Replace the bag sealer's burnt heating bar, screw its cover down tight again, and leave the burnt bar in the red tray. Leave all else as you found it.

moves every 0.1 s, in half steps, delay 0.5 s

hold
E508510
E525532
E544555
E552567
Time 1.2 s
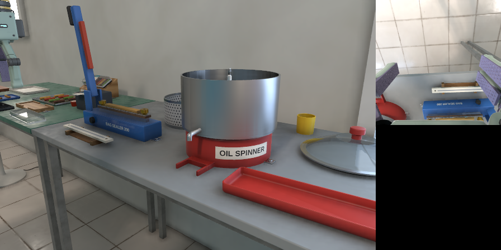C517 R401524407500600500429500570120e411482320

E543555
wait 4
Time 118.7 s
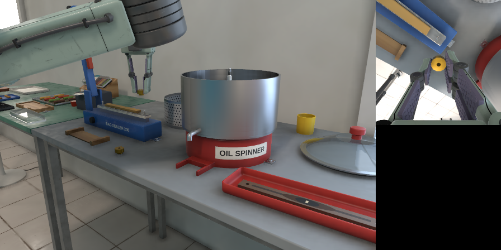C517 R466533456500600499600500494022e486491370

R500504500
R500520500
R500536500
R501550502
R501552502e506524495
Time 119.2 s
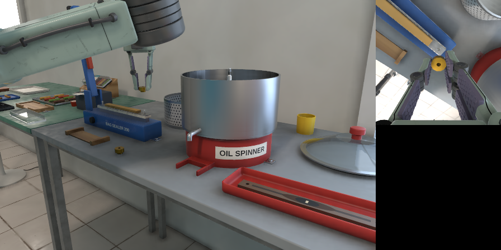C517 R466532461501600500600499500022e485491375

R500542500e503514497
R500528500
R500516500501500502500
R500514500
hold
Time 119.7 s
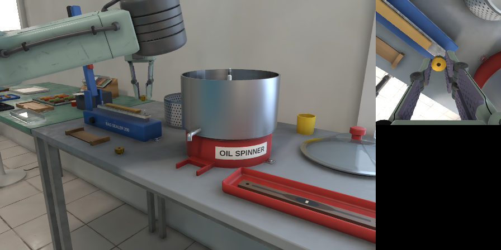C517 R466540461500600500600500500022e486495375

hold
hold
R500504500
R500508500
R500508500
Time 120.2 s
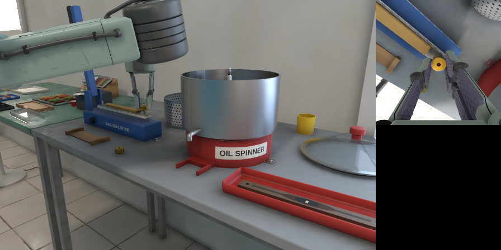C517 R466547461500600500600500500022e487498374

R500506500500508500500
R500502500500548500500e498492501
R500502503500590500500e496478501
R501502502500612500500
R501502502500616500500e496478498
R501502502500620500500
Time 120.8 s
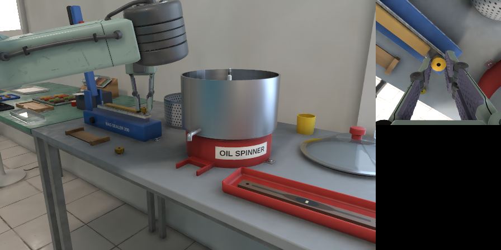C517 R466548461500600500600500500022e487499374

R501502502500618500500e493472498
R501502502500616500500
R500502500500616500500e492470497
R502502499500616500500
R502502499500616500500e490468498
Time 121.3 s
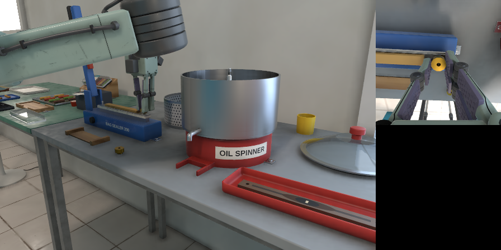C517 R466548461500600500572500431022e486495373

R502502499500618500500e497488500
R502502499500618500500
R502502499500616500500
R500502497500616500500e502506499
R500502497500620500500
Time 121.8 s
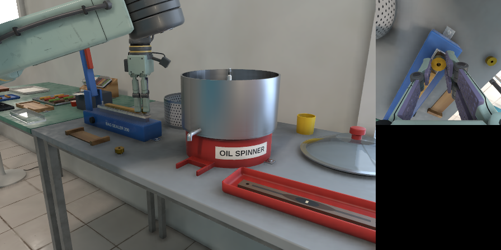C517 R466548461500600500473500404022e484488373

R500502497500616500500
R499502498500618500500e502504499
R499502498500614500500
R499502498500616500500e500502500
R499502498500618500500e502506499
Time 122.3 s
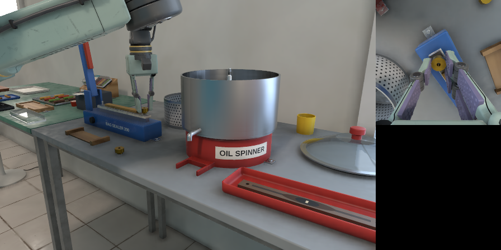C517 R466548461500600500402500478022e484485373

R499502498500618500500
R499502498501618502500e503506500
R497502500501620502500
R497502500501620502500
R497502500500616500500
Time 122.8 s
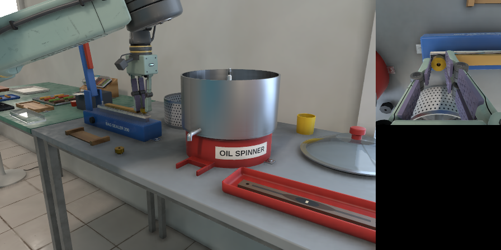C517 R466548461500600500433500575022e484485373

R498502501500606500500e489472499
R498502501500568500500
R498502501500526500500
hold
hold
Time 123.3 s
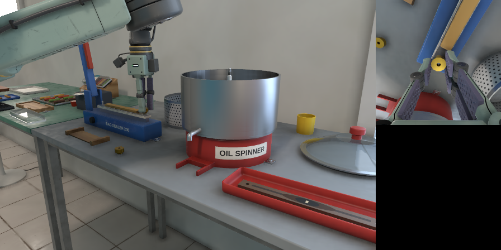C517 R466548461500600500536500593022e484484372

R498500501501452502510
R498500501501404502509e511528498
R498500501500384500500
R500498500500382500500
R500500500500382500500e510532502
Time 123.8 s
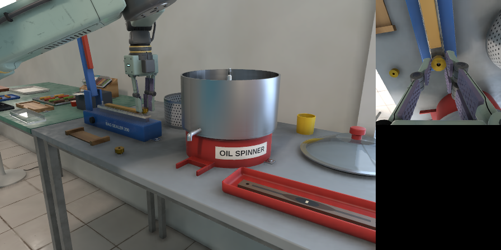C517 R466548461500600500577500564022e482480373

R503500500500384500500
R500500500500384500500e505522503
R500500500500384500500
R500500500500384500500
R501500502500384500500e505526503
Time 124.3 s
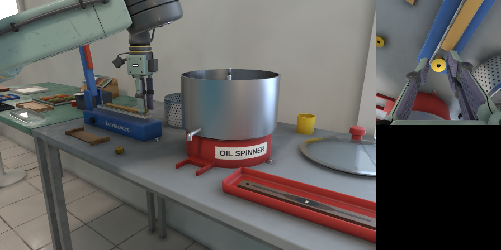C517 R466548461500600500511500599031e484487373

R501500502502384499500
R500500500502382499500e503518503
R500502500499382498500
R498500501499384498500e502516506
R498500501500386500500
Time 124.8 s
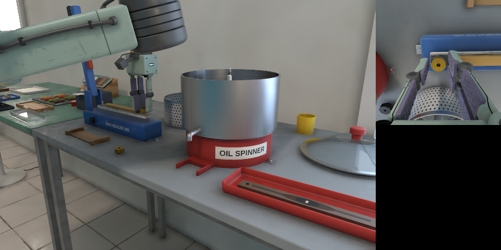C517 R466548461499600500419499558031e486495373

R500500500500384500500e501514504
R502502499500382500500
R500500500500384500500e501512502
R498500501500386500500e499486498
R500500500500384500500e497478497
